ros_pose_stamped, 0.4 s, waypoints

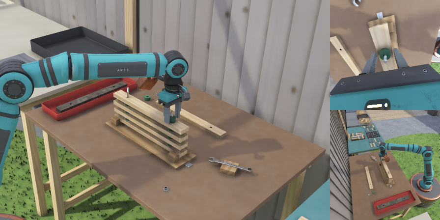R 637 -506 175, 0 0 -100, -98 22 0, 47. Camera -587 -1222 1052, 73 45 -51, 54 -84 3
pose: {position: {x: 0.6372, y: -0.5063, z: 0.1755}, orientation: {x: -0.625, y: 0.780, z: 0.000, w: 0.001}}
gripper: {position: 0.0470}

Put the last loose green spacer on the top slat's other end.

pose: {position: {x: 0.6494, y: -0.4927, z: 0.2268}, orientation: {x: -0.625, y: 0.780, z: 0.000, w: 0.001}}
